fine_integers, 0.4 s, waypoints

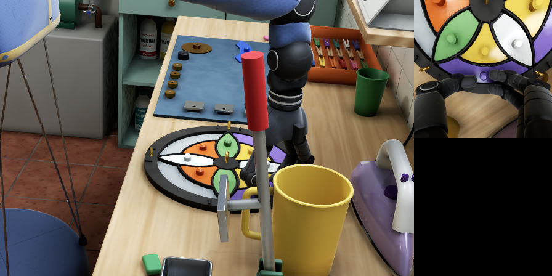R 830 -472 855, 0 1 -100, 62 78 0, 21, tips 0 -22 158, 15 21 160, -15 21 160. Base. Camera 869 -1579 1522, -14 88 -46, 98 19 7
83028,-47245,85476,-10349,-29601,-67,2053,0,-2236,15850,1517,2069,16014,-1517,2066,15954,0,0,0

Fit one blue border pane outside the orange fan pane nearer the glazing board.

82989,-47157,86859,-10342,-29596,-60,2124,0,-2224,15850,1517,2125,16045,-1517,2236,16150,3,1,-2
